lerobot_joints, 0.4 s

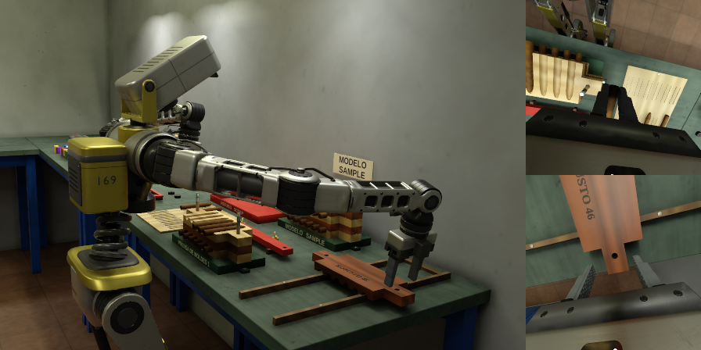R joints 79 60 -79 47 -84 90 -104, 490 -513 938, 0 20 -98, 100 0 0, 68. L joints 100 64 -81 137 -63 102 -103, 249 214 1060, -19 1 -98, 0 100 1, 17. Torso joints 432. Base. Camera -403 -1316 1400, 52 83 -19, 85 -53 3
{"right_j1.pos": 79.0, "right_j2.pos": 59.9, "right_j3.pos": -79.2, "right_j4.pos": 47.0, "right_j5.pos": -83.6, "right_j6.pos": 89.9, "right_j7.pos": -103.7, "right_grip.pos": 62, "left_j1.pos": 100.2, "left_j2.pos": 63.7, "left_j3.pos": -81.0, "left_j4.pos": 137.2, "left_j5.pos": -62.8, "left_j6.pos": 102.1, "left_j7.pos": -103.1, "left_grip.pos": 16, "t1.pos": 431.8, "forward.pos": 0.0, "left.pos": 0.0, "turn_left.pos": 0.0}

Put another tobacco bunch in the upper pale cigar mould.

{"right_j1.pos": 79.0, "right_j2.pos": 59.9, "right_j3.pos": -79.2, "right_j4.pos": 47.0, "right_j5.pos": -83.5, "right_j6.pos": 89.8, "right_j7.pos": -103.7, "right_grip.pos": 62, "left_j1.pos": 101.0, "left_j2.pos": 36.5, "left_j3.pos": -82.2, "left_j4.pos": 135.4, "left_j5.pos": -62.7, "left_j6.pos": 91.6, "left_j7.pos": -79.4, "left_grip.pos": 14, "t1.pos": 432.3, "forward.pos": 0.0, "left.pos": 0.0, "turn_left.pos": 0.0}
